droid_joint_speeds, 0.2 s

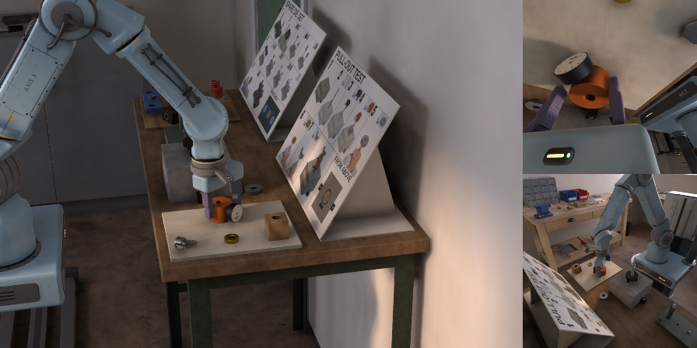R joints 28 28 20 117 -26 43 -135, 488 -91 33, 0 0 -100, -81 -58 0, 68. Torso joints 457. Camera 308 -1646 801, 16 90 -40, 98 -19 -2

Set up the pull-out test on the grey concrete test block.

[0.00, 0.00, 0.00, 0.00, 0.00, 0.00, 0.00, 0.62, 0.000]
